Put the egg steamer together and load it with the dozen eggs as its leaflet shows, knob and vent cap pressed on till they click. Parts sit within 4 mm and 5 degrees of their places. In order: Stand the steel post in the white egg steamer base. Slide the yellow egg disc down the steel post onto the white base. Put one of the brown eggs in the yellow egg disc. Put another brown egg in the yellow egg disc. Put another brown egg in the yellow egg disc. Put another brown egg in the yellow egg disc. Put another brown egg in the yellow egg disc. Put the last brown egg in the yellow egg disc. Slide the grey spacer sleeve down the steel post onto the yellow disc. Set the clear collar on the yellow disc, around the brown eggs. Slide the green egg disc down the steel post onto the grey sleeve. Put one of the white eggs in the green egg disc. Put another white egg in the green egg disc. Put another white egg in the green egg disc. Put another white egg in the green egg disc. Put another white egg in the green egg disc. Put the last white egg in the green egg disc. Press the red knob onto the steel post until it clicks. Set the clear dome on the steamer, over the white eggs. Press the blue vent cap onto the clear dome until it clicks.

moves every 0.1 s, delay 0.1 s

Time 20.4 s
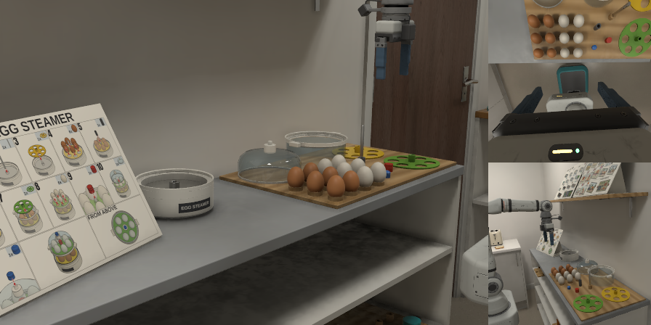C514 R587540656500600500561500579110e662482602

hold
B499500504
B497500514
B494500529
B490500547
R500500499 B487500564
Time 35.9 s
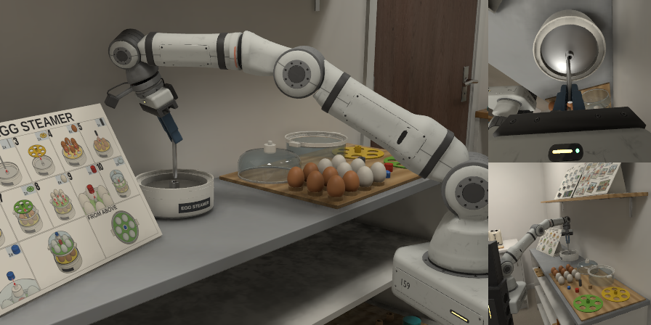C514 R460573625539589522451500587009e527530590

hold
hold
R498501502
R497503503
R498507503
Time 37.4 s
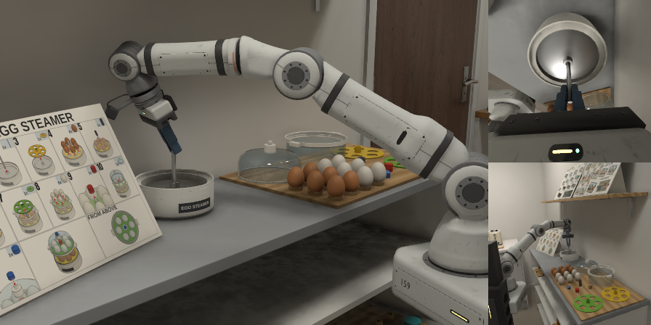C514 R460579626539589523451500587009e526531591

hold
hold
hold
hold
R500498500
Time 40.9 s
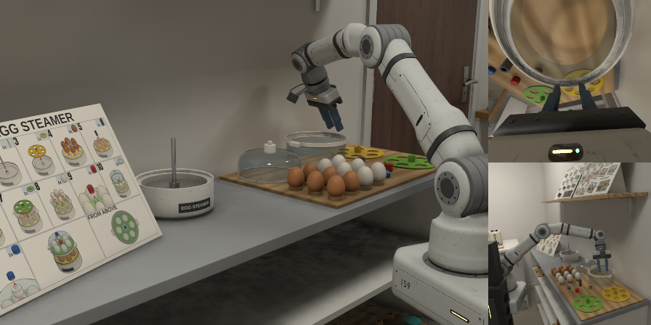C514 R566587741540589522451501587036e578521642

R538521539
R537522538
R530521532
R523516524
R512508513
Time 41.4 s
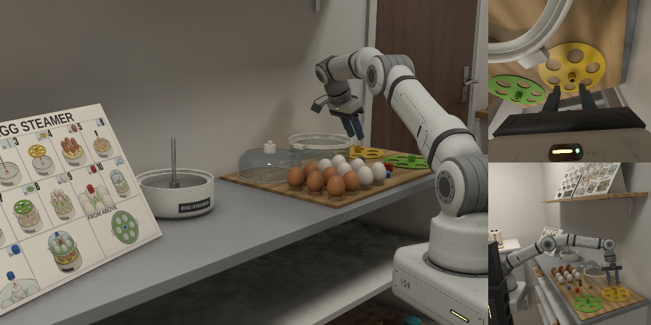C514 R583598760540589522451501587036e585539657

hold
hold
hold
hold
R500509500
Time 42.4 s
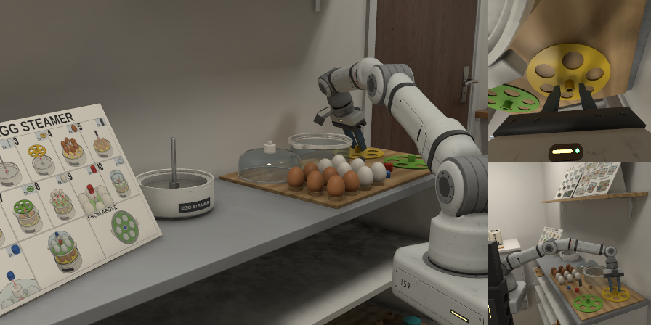C514 R585607762540589522451500587036e586545660

hold
hold
R500500500500500501464
hold
hold
hold
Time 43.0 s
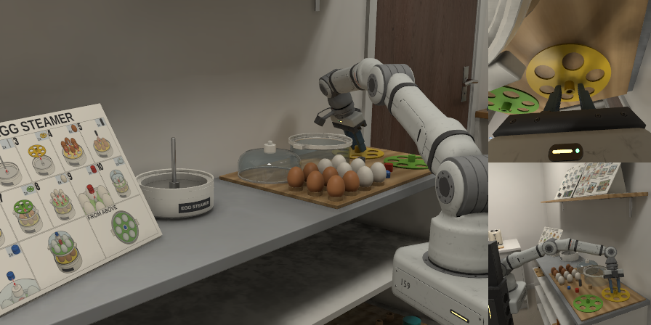C514 R585607762539589522451500587027e586545660

hold
hold
R501492500
R503479502
R505463503
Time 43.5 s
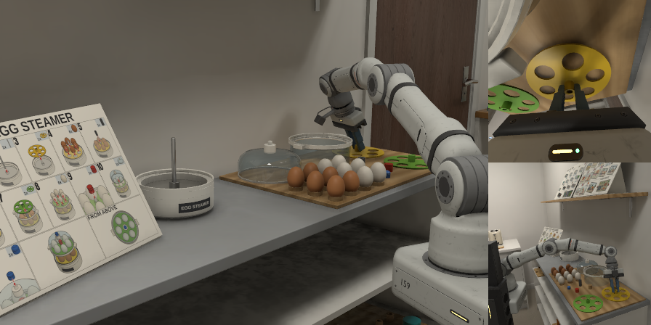C514 R585605762539589522451500587018e586545660

R505452503
R501451499
R496458492500499499500
R486468481500498499500
R475478468500497500500
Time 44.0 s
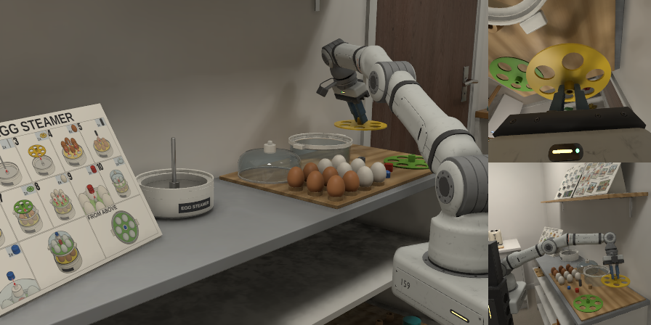C514 R586584761539589523450500587018e587543660

R468486459500497500500
R465491456500497500500
R464494457499497500500
R463494458499497500500
R463494458499497500500
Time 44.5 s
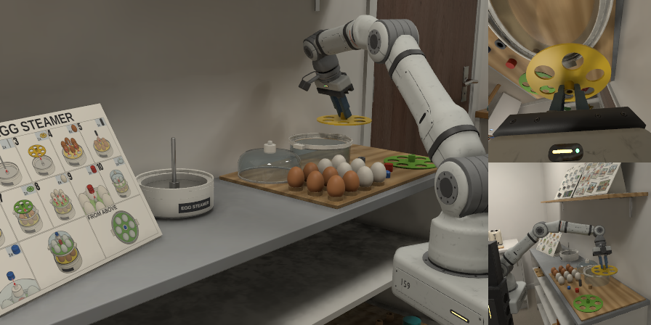C514 R569578740538589525445500584018e582518642

R463494458500497500500
R463495457500497500500
R463495457500497500500
R463495458499497501500
R463494458499497501500
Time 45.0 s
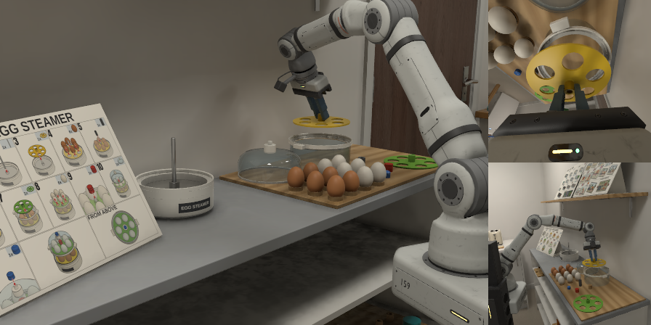C514 R550575718537589528440500580018e577506626

R463494458499497500500
R463494457500497500500
R463495458500497500500
R463495458
R463496458499497500500
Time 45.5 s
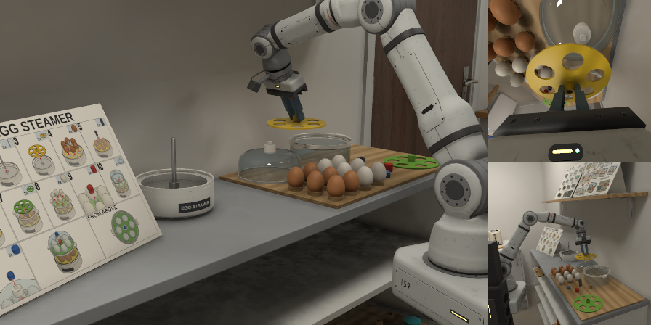C514 R531572695535589530436500577018e572500613

R463495458499497500500
R464494458500497500500
R463495458500497500500
R463496457499497500500
R463495457499497500500
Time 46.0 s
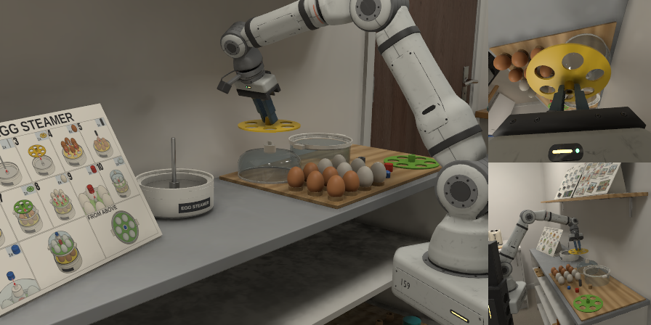C514 R512570673534589531432500573018e567498603

R463495458500497500500
R463495458500497500500
R463496458500497500500
R463495458500497500500
R464495458499497500500
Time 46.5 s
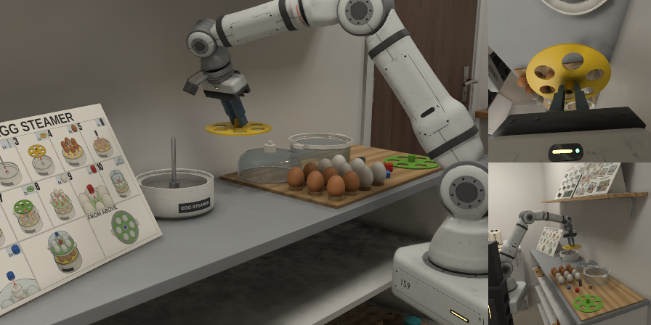C514 R494568651532589533428500570018e559500595

R464496458499497500500
R463497458500497501500
R463498457500497501500
R464498457500496500500
R464500458
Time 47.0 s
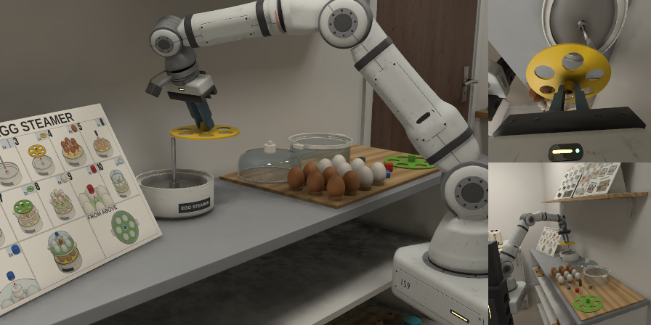C514 R475566628530589535425500566018e548506587

R467501462500497500500
R473501469
R483500480
hold
R499500499
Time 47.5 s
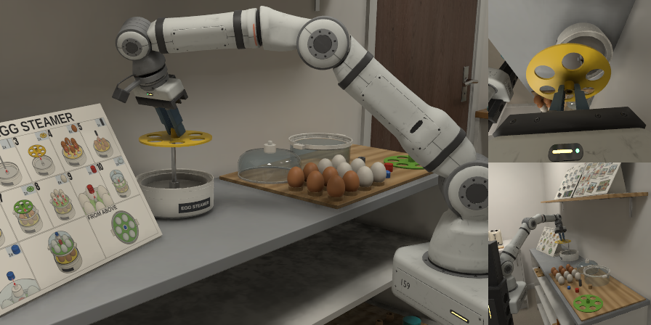C514 R461566612529589536422500563018e537515580

hold
R500500500
R499500506
R497500518
R495501530499500500500
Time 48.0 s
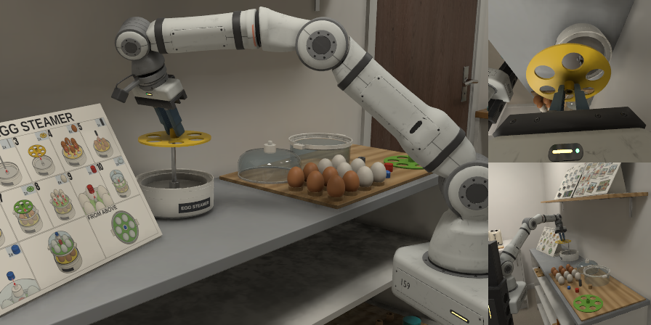C514 R461566614529589536422500563018e536515580

R494501536499500501500
R496501529
R499502514
R500506503
R500508500
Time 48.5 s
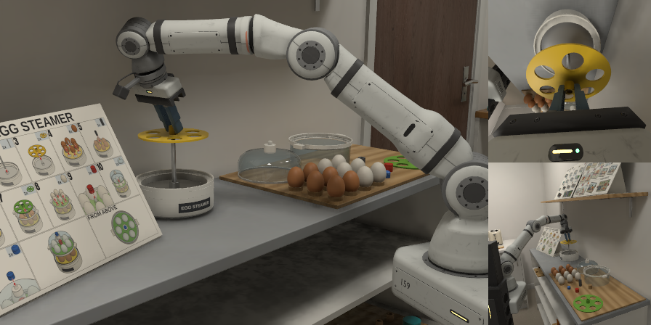C514 R459567627528589535422500563018e533521587

R500513500
R500521500
R500529499
R500535500
R500538500
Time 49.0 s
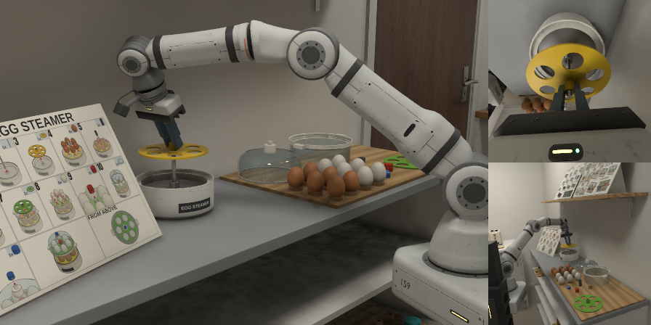C514 R459578626528589535422500563018e533521587

R500538500
R500531500
R501521500
R501511500
R500504500
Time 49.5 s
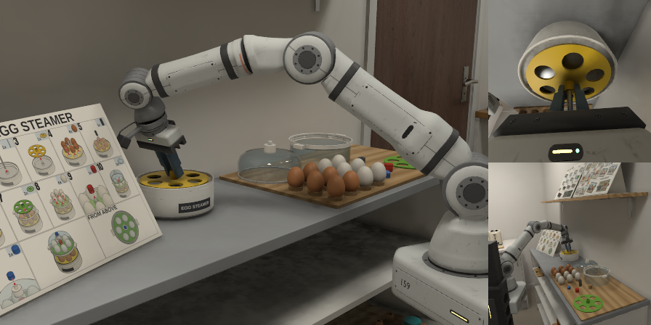C514 R459593627528589535422500563018e531523587

R500502500
hold
hold
R500501499
hold
R500500499
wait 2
R500500500500500500536
hold
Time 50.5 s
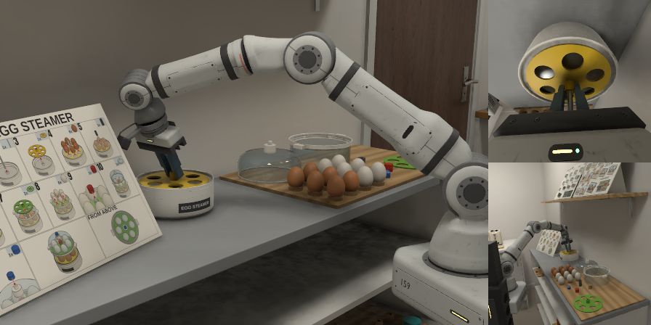C514 R459593626528589535422500563018e531523587

hold
R500500500
hold
hold
hold
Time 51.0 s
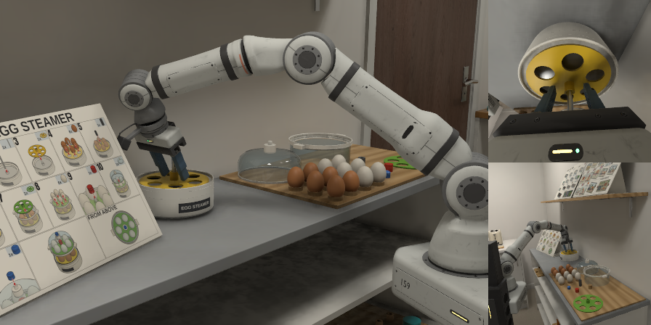C514 R459594626528589535422500563054e531523587

hold
R500493500
R501482500
R508476503498503501500
R520479508496509503500
R533487514495513505500
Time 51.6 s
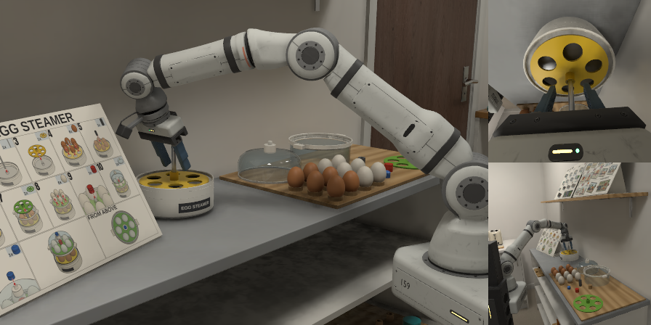C514 R461587627528590533424500565054e533521587

R543496517494515507500
R547502519494515507500
R549505521494515507500
R548506521495514507500
R549506521495514507500
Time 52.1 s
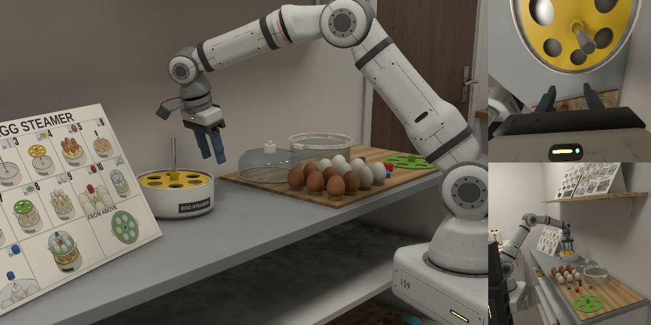C514 R483587637523596516444500583054e550506593

R549506521496514507500
R548507521496514508500
R548507521497514508500
R548507522497514508500
R547507522497514507500
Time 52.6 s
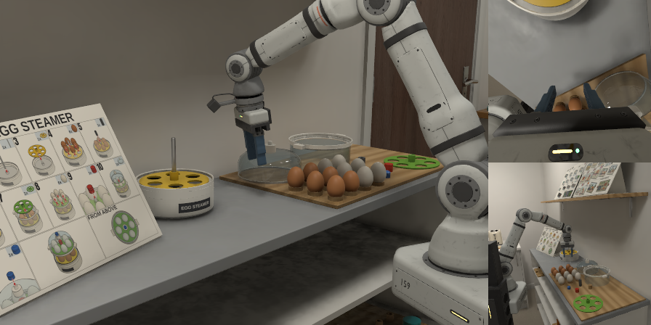C514 R508590648512599505466500594054e569495597

R547506522498514508500
R543505520499512507500
R535504516500509505500
R522504510500506503500
R510502504
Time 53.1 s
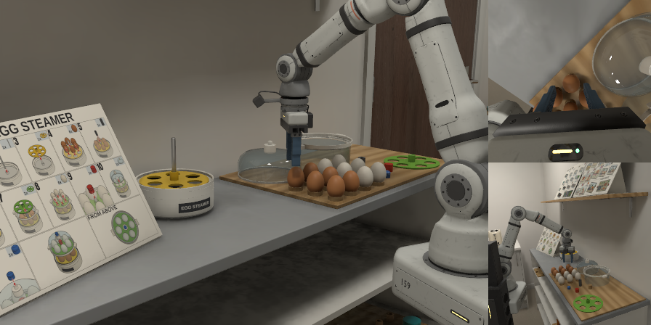C514 R529594658500600500486500599054e583490598

hold
hold
hold
hold
R499511500
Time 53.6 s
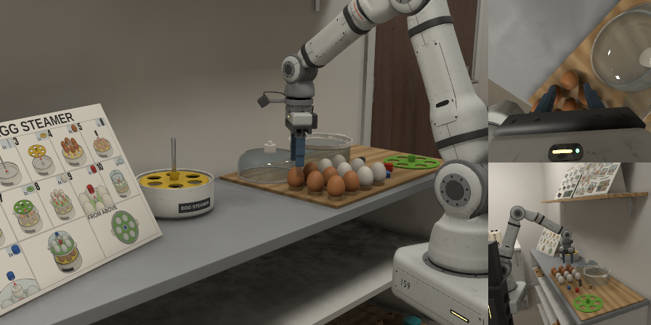C514 R531594659500600500488500599054e585490598

R499522500
R499527500
R499522500
R500514500
R500505500
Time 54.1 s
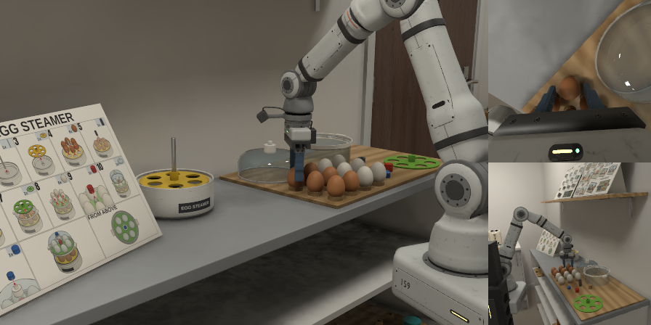C514 R530604658500600500488500599054e581492602

hold
hold
R499500500500500500495
hold
hold
hold
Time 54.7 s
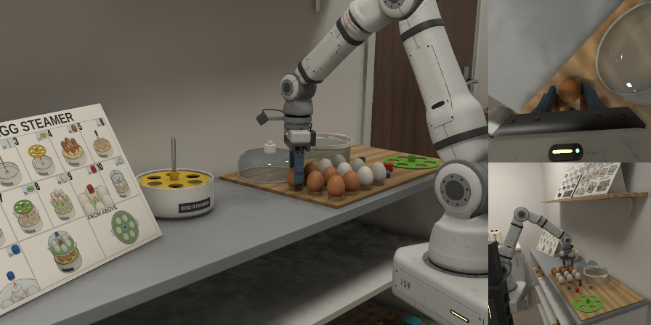C514 R530605659500600500488500599053e581492602

R501499500500500500495
hold
R500500500500500500495
hold
R500498500
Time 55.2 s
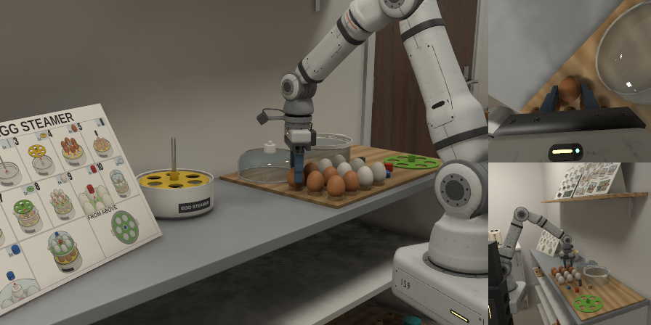C514 R530604659500600500488500599043e581492602

R499488500
R497477499500500500495
R486473497
R473476494
R460482491500499500500
